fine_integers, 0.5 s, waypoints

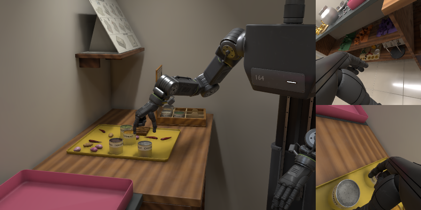R 360 -412 103, 0 0 -100, 90 -44 0, 45, tips 13 0 104, 13 78 106, 5 37 62, -8 34 55, -18 33 50. L 268 150 3, 0 0 -100, -98 18 0, 81, tips 13 10 103, 18 -89 104, 3 -90 105, -11 -90 102, -24 -88 86. Base. Camera 1141 583 521, -63 -74 -24, -76 65 0
36008,-41246,10346,26638,16631,-99,4515,1290,-25,10440,1263,7826,10550,523,3674,6223,-802,3398,5546,-1819,3304,4978,26813,14950,316,-20144,24051,34,8060,1263,1032,10331,1775,-8901,10426,331,-8951,10525,-1056,-9012,10209,-2367,-8787,8574,0,0,0

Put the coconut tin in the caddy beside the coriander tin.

36153,-41123,10335,26609,16709,-17,4539,1299,-55,10435,1267,7843,10549,524,3682,6224,-803,3403,5498,-1787,3295,4927,26694,14948,354,-20147,24057,21,8060,1261,1031,10331,1775,-8900,10427,331,-8950,10526,-1056,-9014,10209,-2367,-8786,8575,-2,10,5
